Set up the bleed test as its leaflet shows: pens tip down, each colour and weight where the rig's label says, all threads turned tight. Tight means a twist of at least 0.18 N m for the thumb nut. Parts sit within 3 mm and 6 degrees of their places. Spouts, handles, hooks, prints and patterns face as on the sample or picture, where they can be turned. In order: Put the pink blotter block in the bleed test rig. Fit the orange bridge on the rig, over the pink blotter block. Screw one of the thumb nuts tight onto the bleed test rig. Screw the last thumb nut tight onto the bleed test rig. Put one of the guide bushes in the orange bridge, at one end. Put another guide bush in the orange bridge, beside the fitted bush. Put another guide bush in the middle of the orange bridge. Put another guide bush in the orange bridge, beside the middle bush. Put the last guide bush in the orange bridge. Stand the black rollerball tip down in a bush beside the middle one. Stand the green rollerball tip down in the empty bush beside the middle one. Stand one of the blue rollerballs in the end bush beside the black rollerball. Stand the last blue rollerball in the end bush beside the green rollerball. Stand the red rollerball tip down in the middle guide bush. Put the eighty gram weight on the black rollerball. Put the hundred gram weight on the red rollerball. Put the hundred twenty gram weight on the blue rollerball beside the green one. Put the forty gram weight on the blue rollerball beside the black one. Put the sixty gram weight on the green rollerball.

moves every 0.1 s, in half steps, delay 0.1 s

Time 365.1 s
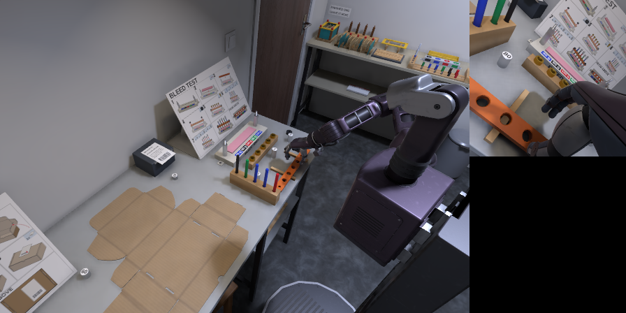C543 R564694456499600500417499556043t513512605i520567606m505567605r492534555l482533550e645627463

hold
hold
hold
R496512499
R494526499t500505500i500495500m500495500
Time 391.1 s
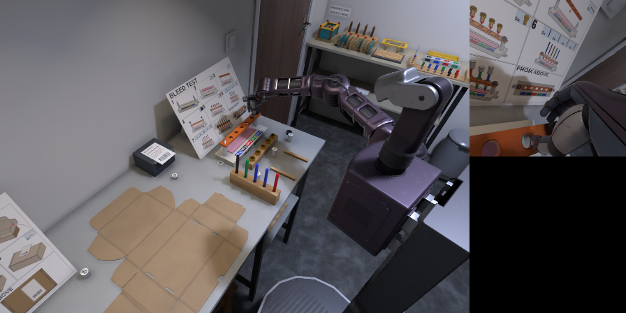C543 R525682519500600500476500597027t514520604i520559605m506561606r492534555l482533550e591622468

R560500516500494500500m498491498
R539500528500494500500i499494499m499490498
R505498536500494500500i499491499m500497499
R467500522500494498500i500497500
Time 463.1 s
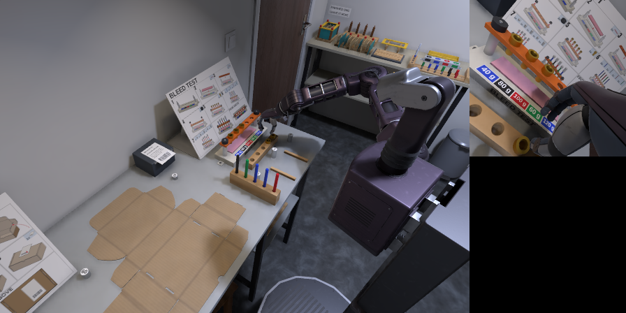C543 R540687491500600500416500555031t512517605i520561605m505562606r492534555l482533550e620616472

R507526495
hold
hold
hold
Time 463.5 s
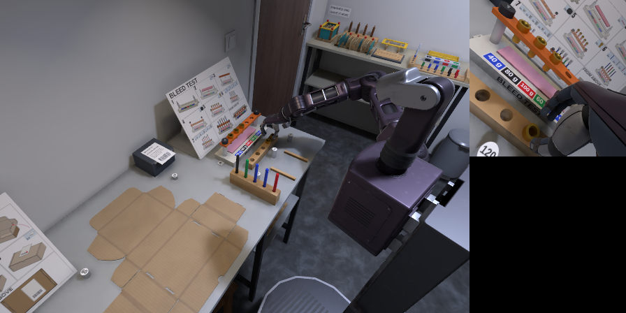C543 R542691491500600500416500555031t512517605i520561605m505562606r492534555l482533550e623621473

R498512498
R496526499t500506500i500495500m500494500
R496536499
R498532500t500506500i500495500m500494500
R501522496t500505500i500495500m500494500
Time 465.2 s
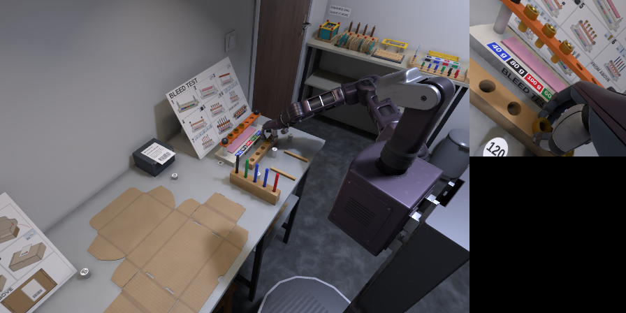C543 R541698491500600500416501555016t513525604i520554605m505554606r492534551l483533546e621625473

R498462498r500500498l500501498
R501438496m500496498r499501498
R496420499500502500500
R487410502e503452493
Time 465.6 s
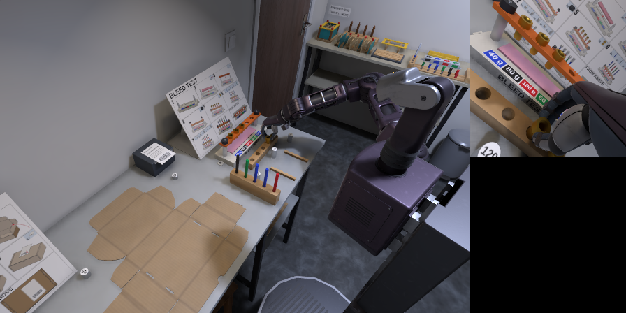C543 R541692491500600500416501555017t513524604i520554605m505554605r492534549l482534544e623621473

R471420511500504500500t500510497i499495499m500495498r500501499l500501499e479458494
R453440524500506500500t500511497i499494499m499494498e456470496
R436462537500508500500t500512497r500501499
R424472546502508500500
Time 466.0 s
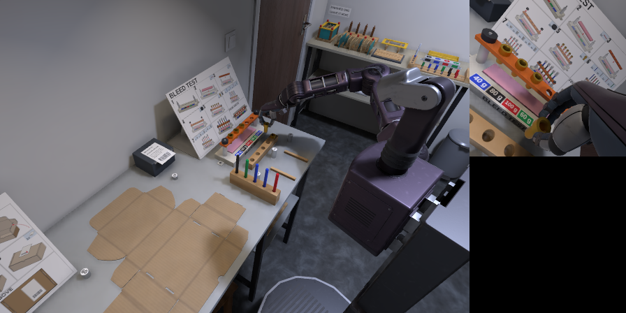C543 R536676494500600499418500557017t513525604i520554605m505554605r492535548l482535543e619613471

R422478548502508500500m500494498
R429482541502506500500
R450492529502504500500
R473508515
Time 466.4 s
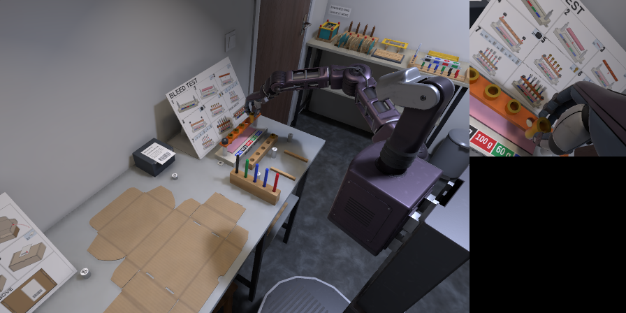C543 R521672503500600500421501561016t512525604i520554606m505554605r491536547l482535543e603614470

R491512504
R498508500
hold
hold
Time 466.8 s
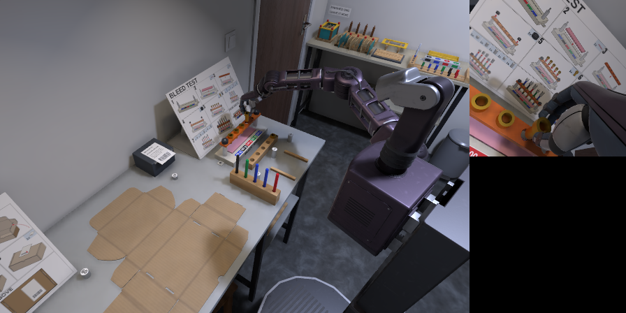C543 R517673506500600500421500562016t512525604i520554606m505554605r491536547l482535543e598617469

hold
R502506498497500506500
R504514499494502509500
R504528499
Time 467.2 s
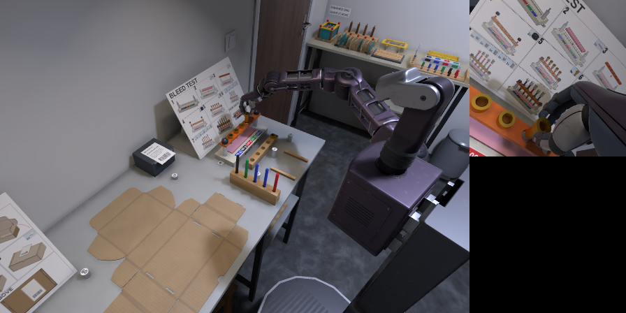C543 R517674506498600499422499562016t512525604i520554606m505554605r491536547l482535543e599617469

R501536496
R499536496t500507498i499496498m500496498
R499530496t500506499i500497499m500497499
R499516496t500502500i500499500m500499500
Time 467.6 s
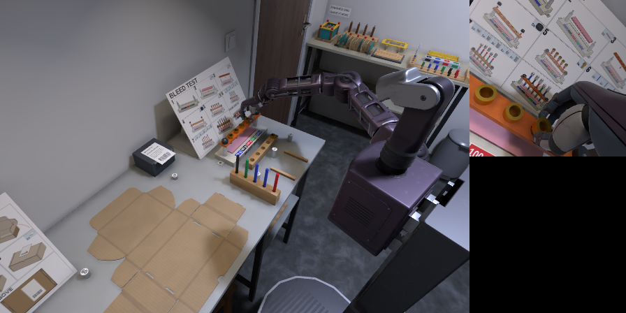C543 R518681506496600497422499563017t512524605i520554605m505554605r491536547l482535543e599621470

Rt500499500i500501500m500501500
R501500496500498500500t500497500i500503500m500503500
Rt500495500i500505500m500505500
Rt500494500i500507500m500507500r500500501l500500502
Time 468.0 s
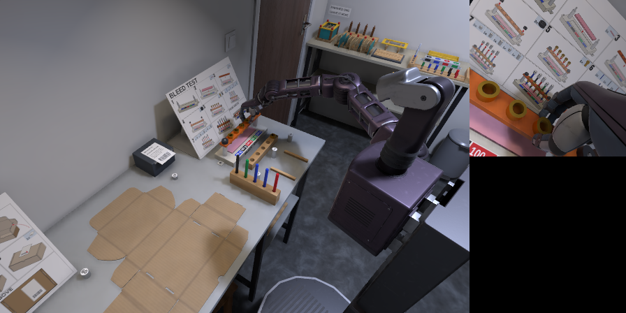C543 R518683505496600497422499562021t512522605i520556605m505556605r491536547l482535543e599622470

Ri500504500m500507500r500498505l500499503
Rt500498500m501505500r500499504l501498505
Rm501500500l500499503
Rr500500502l500500502
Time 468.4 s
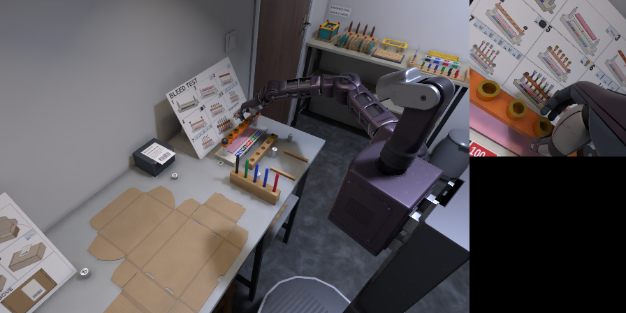C543 R518683506496600497422499562032t512517605i520561605m505563605r492534551l482533547e599622470

Rm500498500l500500501
Rr500500502l500500501
Rr500500502l500500501
Rl500500501
Rr500500502
hold
R498492498l501500501
R498480498
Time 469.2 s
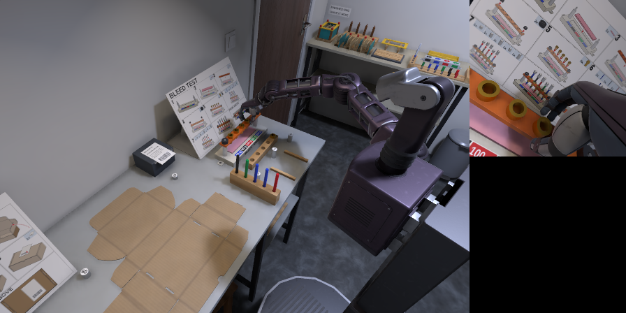C543 R518683506496600497422499562031t512517605i520561605m505561605r492534555l482533549e599622470

R509466496r500499500
R524456492
R547466489502496498500l500499500e550468505
R574496484503494496500
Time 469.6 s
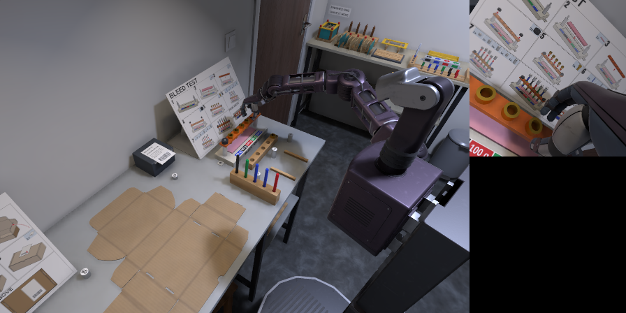C543 R520676505496600498421499562031t512517605i520561605m505561605r492534555l482533550e602619471

R593524481503492496500
R598538480501492496500
R587544480501492496500
R572552483501494496500
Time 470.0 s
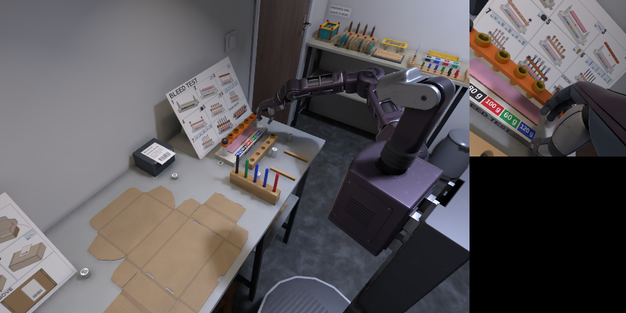C543 R539681502499600499418499558031t512517605i520561605m505561605r492533555l482532550e618617472

R549550487500496498500
R524540492500498498500
R507526495
R501512496
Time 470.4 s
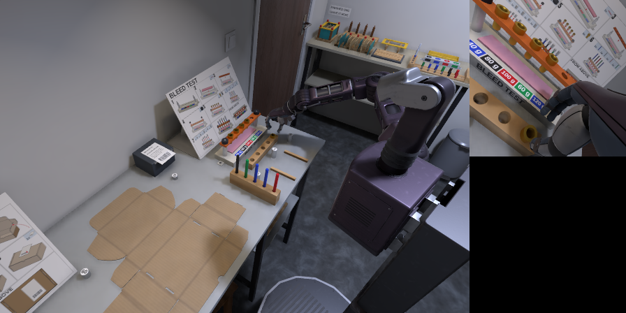C543 R548690500500600500417500555031t512517605i520561605m505561605r492533555l482532550e628621472

hold
hold
hold
R498512500
R498526500t501506500i500495500m500495500
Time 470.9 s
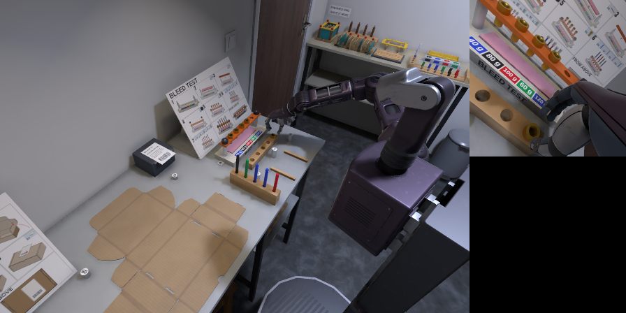C543 R548691500500600500417500555031t512517605i520561605m505561605r492533555l482532550e628622472

R498534500
R498532498t500506500i500495500m500495500
R500520498t500505500i500495500m500494500
Rt500500499i500495500m500495500
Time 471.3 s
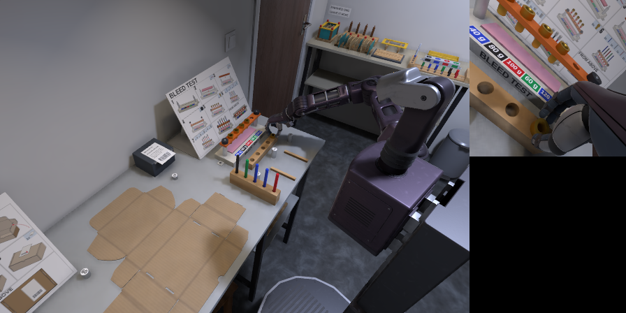C543 R547698500500600500417501555021t513523605i520556605m505556605r492533555l482532550e626625473

R500500498i500494500m500499500
Rt500506498i500498499m500498498
Rt501513497i499498499m500497498r500501498l500501499
Rr500500497l501500498
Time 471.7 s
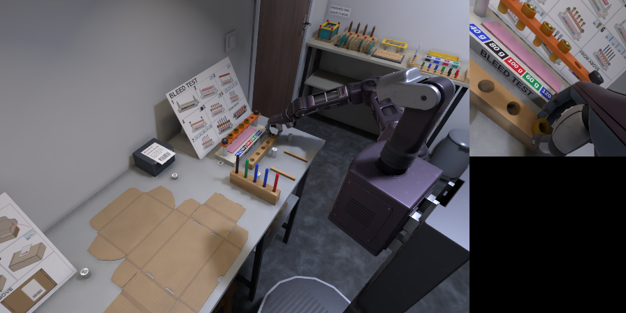C543 R548699501500600500417500555018t512523604i520553606m505554605r492533555l482532550e626626473

R499498496t501510498i499497499
Rr500500498l501500498
Ri499495498m500495498r500500498l500500498
Rr500500498
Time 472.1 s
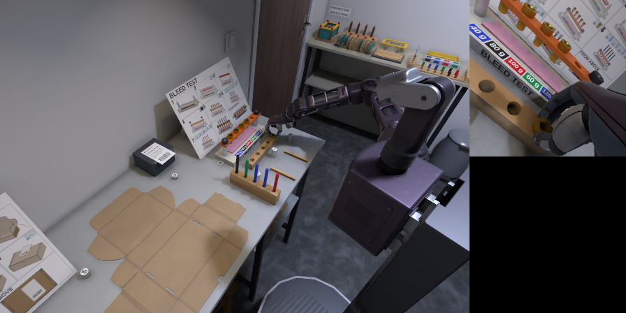C543 R548698500500600500417500555017t513525604i520554605m506555605r492534552l483533547e626626473

Rr500500498l500500498
R500492498t501510498r500500498
R500482498r500500498l500501498
R498462498r500501498
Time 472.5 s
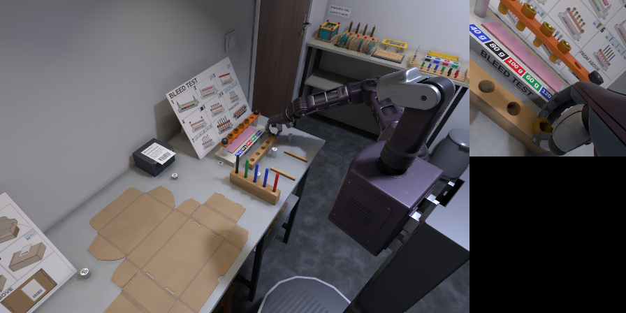C543 R548698500500600500417501555017t513524605i520554605m506554605r492533550l482533545e626626473

R499438496t501511497e511468496
R494418499500502500500l500501499e509456494
R487410502500504500500t501512497i499495499r500501499e501456494
R472422509500508500500t501512496m499494498l500501499e482466497
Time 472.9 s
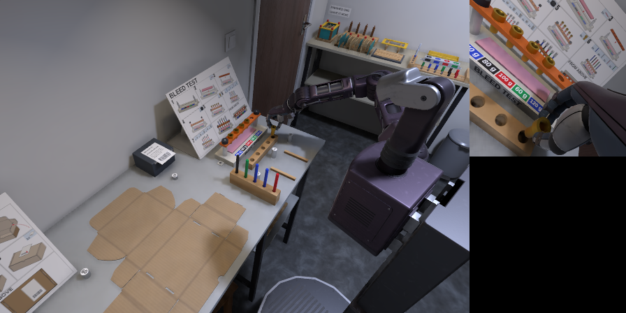C543 R547685501500600500417500556017t513525605i520554605m506554605r492534548l482534544e628620472

R453442522500510500500e455476500
R434462536500514500500i499494498r499501499e429486501
R420472546502514500500t501511497i499493498
R420478546502514500500
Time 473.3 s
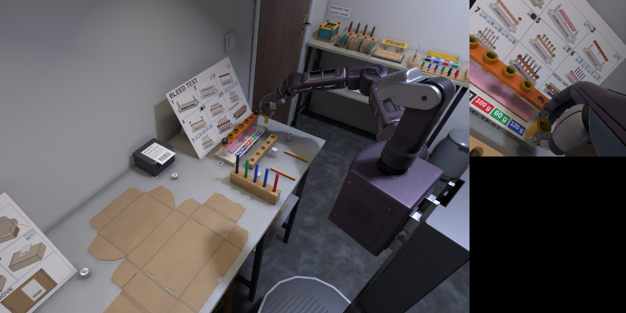C543 R537674506500600499422501562016t513525604i520555605m505554605r492535547l482535543e619614472

R429482539500514500500
R450492527500510500500
R473506515502506500500
R491514506
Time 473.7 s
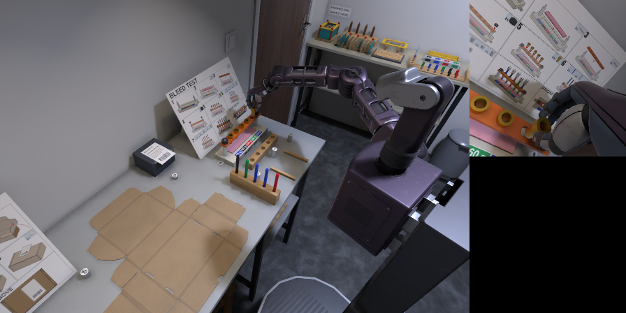C543 R524672514501600499427501568016t513525604i520554605m505554605r491536547l482535543e602616470

hold
hold
hold
R499506496500500502500
R501516494
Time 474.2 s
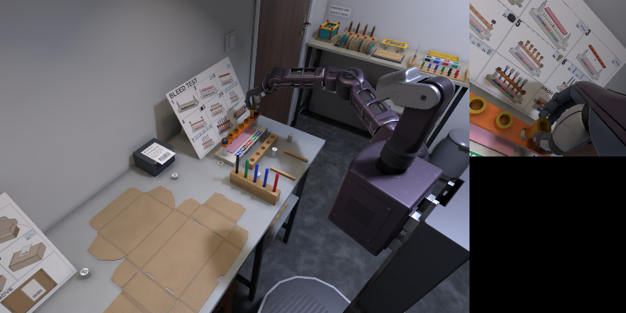C543 R523674515500600500427500569016t513525604i520554605m505554605r491536547l482535543e600618470

R501528494500500502500
R499534496
R499534496
R499528496t500509498i500496499m500496499
